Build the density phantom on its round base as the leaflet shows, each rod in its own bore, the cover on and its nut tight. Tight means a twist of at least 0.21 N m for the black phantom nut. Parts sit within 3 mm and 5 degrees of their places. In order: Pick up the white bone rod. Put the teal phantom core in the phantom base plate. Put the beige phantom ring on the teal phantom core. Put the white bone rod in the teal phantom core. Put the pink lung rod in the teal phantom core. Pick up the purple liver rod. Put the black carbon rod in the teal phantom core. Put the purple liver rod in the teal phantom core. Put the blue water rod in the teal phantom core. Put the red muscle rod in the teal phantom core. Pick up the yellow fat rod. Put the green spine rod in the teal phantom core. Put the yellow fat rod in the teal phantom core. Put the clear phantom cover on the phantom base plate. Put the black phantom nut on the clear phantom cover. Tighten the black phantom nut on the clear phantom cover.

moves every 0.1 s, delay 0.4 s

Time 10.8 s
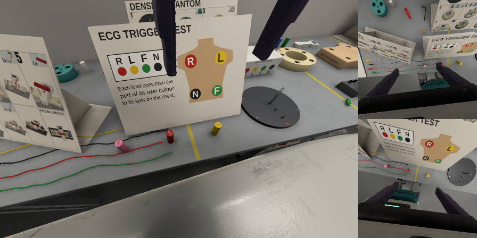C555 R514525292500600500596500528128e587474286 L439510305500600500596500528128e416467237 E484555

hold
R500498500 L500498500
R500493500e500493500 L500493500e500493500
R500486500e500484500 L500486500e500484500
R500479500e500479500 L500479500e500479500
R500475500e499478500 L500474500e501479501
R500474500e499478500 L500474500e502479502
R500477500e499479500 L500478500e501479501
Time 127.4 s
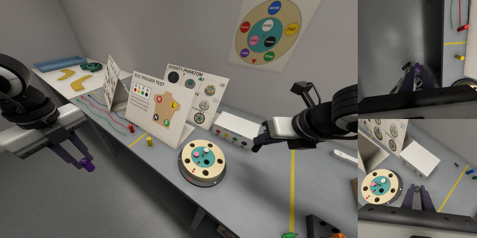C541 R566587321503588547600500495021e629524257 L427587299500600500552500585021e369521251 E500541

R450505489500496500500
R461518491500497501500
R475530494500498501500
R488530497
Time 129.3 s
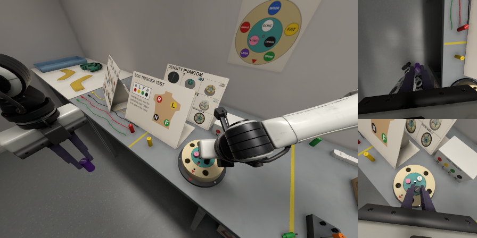C541 R528603316498588547600500504021e601521289 L427587299500600500552500585021e369521251 E500541

R500517500
R500515499
R500511499
R501506499
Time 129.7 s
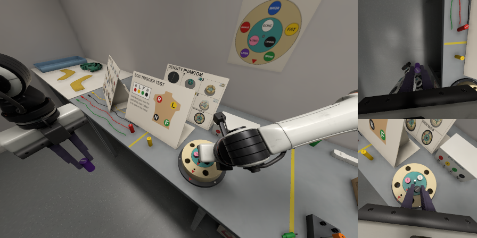C541 R528608317498588547600500505021e600524291 L427587299500600500552500585021e369521251 E500541

hold
hold
R501500499500500500513
hold
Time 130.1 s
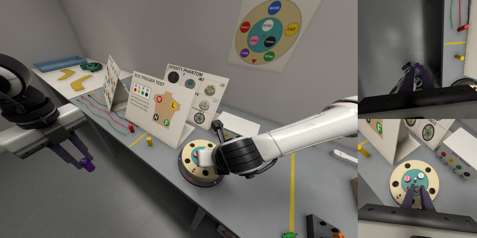C541 R528614317498588547600500505021e600527292 L427587299500600500552500585021e369521251 E500541

hold
R500500500
hold
hold
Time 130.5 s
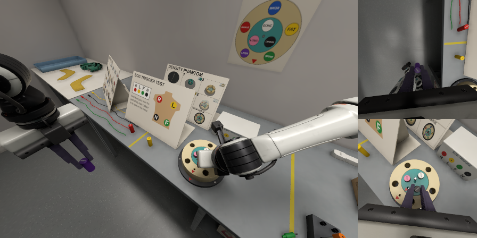C541 R528614317497588547600500505021e600527292 L427587299500600500552500585021e369521251 E500541

hold
R500487500 L514500503500498500500
R501474500499500500500 L529501506500497500500
R510469497497503500500 L542501509500495500500
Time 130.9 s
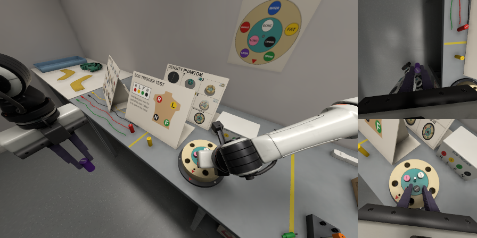C541 R529614316498588547600500505034e600527292 L427587299500600500552500585021e369521251 E500541

R519471493494505501500 L549501511500494500500e531477539
R530479489490508502500 L553501511500494499500e537478540
R539488485488510502500 L554501512501494499500e540482538
R542495484487511502500 L554501512501493499500e543486535
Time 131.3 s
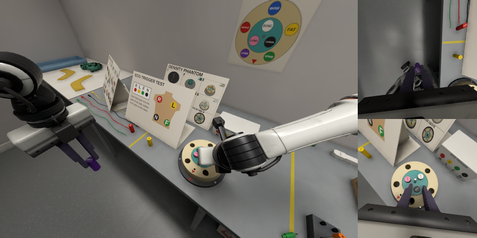C541 R529607316498589546600500504034e603522289 L435587301499600499549501587021e375516261 E500541

R541498483486511502500 L554502512501493499500e545489532
R542498484486511502500 L554502512500493499500e547492529
R541498484487511501500 L554501512500494499500e548494525
R539499484487511501500 L553501512501494499500
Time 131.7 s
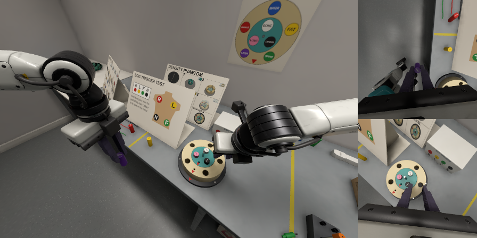C541 R543599311500595533600503491034e617520275 L458588306499600499541501591021e393507279 E500541

R536499486488510501500 L553501512501493499500
R528499489491508501500 L553502512501493499500
R518499492494505500500 L552505512501494499500
R509499496497502500500 L541517510501495499500
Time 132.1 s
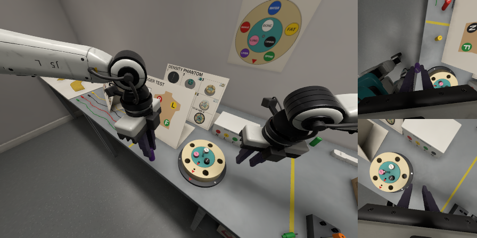C541 R561598304501599513597502474034e628525260 L481589311499600499532501595021e414504290 E500541

L527529507501497499500e529513508
L513530504
L504523502
L499513501
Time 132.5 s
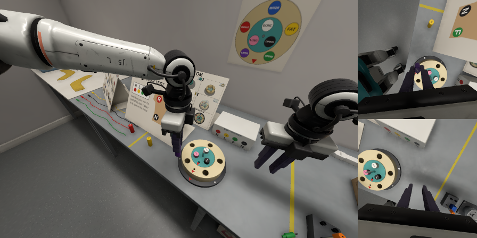C541 R571597300500600501594501465034e632528254 L503591316499600499522501597021e435508296 E500541

L499504500500499500500
hold
hold
hold
